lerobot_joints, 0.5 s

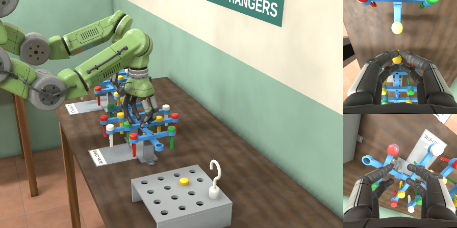R joints -13 -13 52 72 122 146 14, 467 -110 981, 0 0 -100, -51 86 0, 31, tips 19 -23 147, 18 24 147, -18 22 146, -18 -22 146. L joints -3 -11 57 62 127 138 -50, 500 180 977, 1 0 -100, 100 1 1, 3, tips 18 9 147, 18 -9 147, -18 -9 147, -18 10 147. Torso joints 836. Base. Camera 76 -1335 1584, 34 84 -41, 93 -38 0
{"right_j1.pos": -12.5, "right_j2.pos": -12.7, "right_j3.pos": 52.4, "right_j4.pos": 72.1, "right_j5.pos": 121.8, "right_j6.pos": 145.9, "right_j7.pos": 13.7, "right_grip.pos": 25, "right_thumb_x.pos": 18.6, "right_thumb_y.pos": -23.3, "right_thumb_z.pos": 146.8, "right_index_x.pos": 18.4, "right_index_y.pos": 23.8, "right_index_z.pos": 146.5, "right_middle_x.pos": -18.4, "right_middle_y.pos": 22.0, "right_middle_z.pos": 146.5, "right_ring_x.pos": -18.4, "right_ring_y.pos": -22.4, "right_ring_z.pos": 146.4, "left_j1.pos": -2.5, "left_j2.pos": -10.6, "left_j3.pos": 57.2, "left_j4.pos": 61.7, "left_j5.pos": 127.5, "left_j6.pos": 138.0, "left_j7.pos": -49.6, "left_grip.pos": 2, "left_thumb_x.pos": 18.4, "left_thumb_y.pos": 9.4, "left_thumb_z.pos": 146.6, "left_index_x.pos": 18.4, "left_index_y.pos": -9.3, "left_index_z.pos": 146.9, "left_middle_x.pos": -18.4, "left_middle_y.pos": -9.5, "left_middle_z.pos": 146.5, "left_ring_x.pos": -18.4, "left_ring_y.pos": 9.7, "left_ring_z.pos": 147.0, "t1.pos": 836.3, "forward.pos": 0.0, "left.pos": 0.0, "turn_left.pos": 0.0}

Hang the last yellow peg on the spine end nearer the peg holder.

{"right_j1.pos": 10.0, "right_j2.pos": -6.0, "right_j3.pos": 47.4, "right_j4.pos": 65.9, "right_j5.pos": 128.4, "right_j6.pos": 136.6, "right_j7.pos": -1.9, "right_grip.pos": 25, "right_thumb_x.pos": 18.6, "right_thumb_y.pos": -23.4, "right_thumb_z.pos": 146.7, "right_index_x.pos": 18.4, "right_index_y.pos": 23.5, "right_index_z.pos": 146.5, "right_middle_x.pos": -18.4, "right_middle_y.pos": 23.2, "right_middle_z.pos": 146.7, "right_ring_x.pos": -18.4, "right_ring_y.pos": -23.4, "right_ring_z.pos": 146.7, "left_j1.pos": -1.6, "left_j2.pos": -12.6, "left_j3.pos": 57.9, "left_j4.pos": 63.0, "left_j5.pos": 127.4, "left_j6.pos": 138.1, "left_j7.pos": -50.6, "left_grip.pos": 2, "left_thumb_x.pos": 18.4, "left_thumb_y.pos": 9.4, "left_thumb_z.pos": 146.6, "left_index_x.pos": 18.4, "left_index_y.pos": -9.2, "left_index_z.pos": 146.9, "left_middle_x.pos": -18.4, "left_middle_y.pos": -9.9, "left_middle_z.pos": 146.4, "left_ring_x.pos": -18.4, "left_ring_y.pos": 9.8, "left_ring_z.pos": 146.4, "t1.pos": 836.3, "forward.pos": -0.1, "left.pos": 0.0, "turn_left.pos": 0.0}
